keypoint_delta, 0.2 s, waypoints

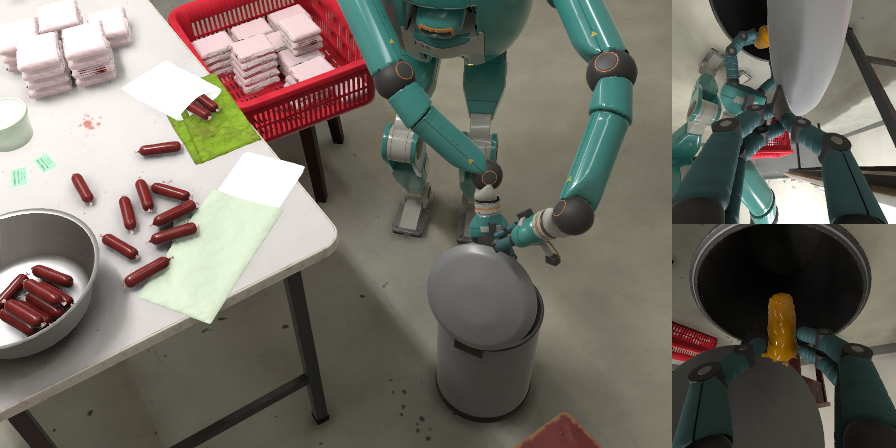R 241 1434 1116, 2 82 -57, 100 3 7, 35, tips 0 -29 145, 12 22 146, -12 24 147. L 240 1251 1061, -46 77 44, -76 -8 -64, 0, tips 0 5 145, 12 -12 148, -12 -6 145. Camera 1848, -6 74 67, 100 8 0

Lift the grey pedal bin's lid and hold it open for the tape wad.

R500500500483500499517500501t500493501i500511500m500509500 L499500500500500500500500500t500495498i500520490m500504498
